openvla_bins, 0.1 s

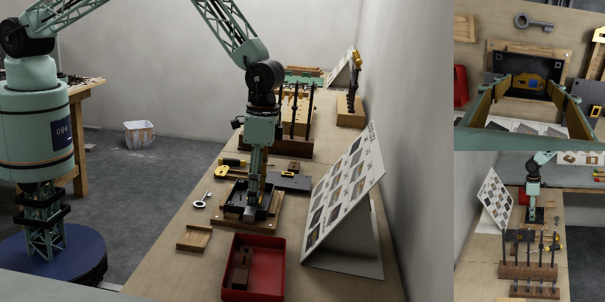R 88 117 1234, -4 93 36, 24 -34 91, 103. Base. Camera 1362, 4 -93 -35

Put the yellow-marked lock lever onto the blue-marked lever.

128 124 126 128 128 128 150 128 128 128
